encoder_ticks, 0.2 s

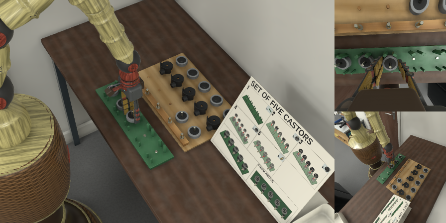R joints -15 15 41 105 1 18 -4, 455 112 54, -1 0 -100, 31 -95 0, 48. Torso joints 258. Base. Camera 314 -1071 1491, 14 62 -77, 97 -23 -1
1882,2224,2517,3246,2055,2254,2003,48,258,0,0,2048

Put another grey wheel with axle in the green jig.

1883,2237,2525,3239,2055,2237,2001,39,259,0,0,2048
